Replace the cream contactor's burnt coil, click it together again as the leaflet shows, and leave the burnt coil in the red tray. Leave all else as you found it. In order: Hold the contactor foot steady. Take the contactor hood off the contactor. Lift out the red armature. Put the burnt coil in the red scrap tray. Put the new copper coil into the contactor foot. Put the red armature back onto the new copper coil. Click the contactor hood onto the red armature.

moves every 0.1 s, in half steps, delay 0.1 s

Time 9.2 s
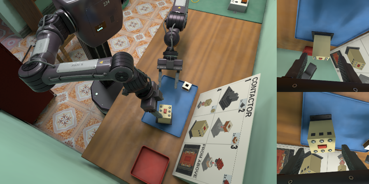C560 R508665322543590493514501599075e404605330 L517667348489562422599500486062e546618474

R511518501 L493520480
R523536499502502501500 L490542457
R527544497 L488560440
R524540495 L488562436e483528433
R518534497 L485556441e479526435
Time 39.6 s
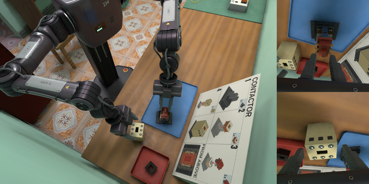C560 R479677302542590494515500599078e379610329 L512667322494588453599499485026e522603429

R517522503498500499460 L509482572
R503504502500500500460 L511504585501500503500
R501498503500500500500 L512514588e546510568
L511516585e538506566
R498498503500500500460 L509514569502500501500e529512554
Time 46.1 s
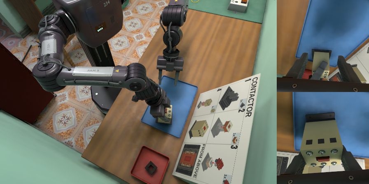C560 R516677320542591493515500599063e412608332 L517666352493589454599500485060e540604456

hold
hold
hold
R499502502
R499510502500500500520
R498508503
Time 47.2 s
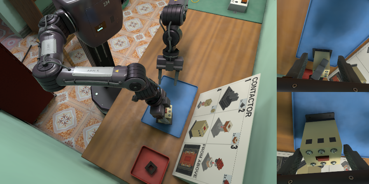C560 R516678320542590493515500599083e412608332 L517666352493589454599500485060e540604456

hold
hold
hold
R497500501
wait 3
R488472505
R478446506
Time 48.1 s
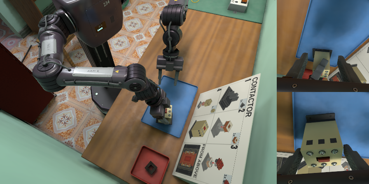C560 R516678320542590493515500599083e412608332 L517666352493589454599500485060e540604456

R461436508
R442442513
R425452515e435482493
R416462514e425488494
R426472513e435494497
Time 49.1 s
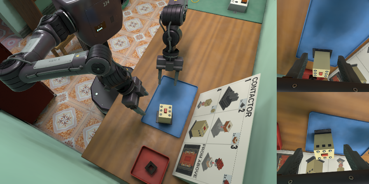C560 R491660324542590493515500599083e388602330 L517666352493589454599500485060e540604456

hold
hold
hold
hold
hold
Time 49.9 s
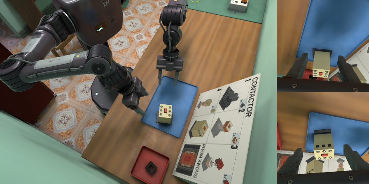C560 R491660324542590493515500599083e388602330 L517666352493589454599500485060e540604456

done
